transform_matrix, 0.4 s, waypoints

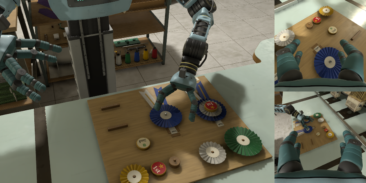R 521 -211 1150, 30 80 -52, 91 -40 -8, 112, tips 19 -66 131, 19 66 131, -19 66 131, -19 -66 131. L 525 140 898, 55 -55 -63, -71 -71 0, 101, tips 19 58 131, 19 -59 131, -19 -60 131, -19 60 131. Base. Camera 1043 -186 1510, -70 27 -66, 35 94 0
right matrix: 0.271 0.914 0.301 0.521 0.449 -0.397 0.801 -0.211 0.851 -0.082 -0.518 1.150; gripper: 0.112; thumb: 0.019 -0.066 0.131; index: 0.019 0.066 0.131; middle: -0.019 0.066 0.131; ring: -0.019 -0.066 0.131
left matrix: 0.439 -0.708 0.553 0.525 -0.446 -0.706 -0.550 0.140 0.780 -0.005 -0.626 0.898; gripper: 0.101; thumb: 0.019 0.058 0.131; index: 0.019 -0.059 0.131; middle: -0.019 -0.060 0.131; ring: -0.019 0.060 0.131
base: 0.000 0.000 0.000

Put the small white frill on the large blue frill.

right matrix: 0.270 0.914 0.301 0.521 0.449 -0.396 0.801 -0.211 0.852 -0.081 -0.518 1.150
left matrix: 0.438 -0.708 0.554 0.635 -0.445 -0.706 -0.550 0.174 0.781 -0.006 -0.624 0.904; gripper: 0.087; thumb: 0.019 0.055 0.132; index: 0.019 -0.053 0.132; middle: -0.019 -0.054 0.132; ring: -0.019 0.054 0.132
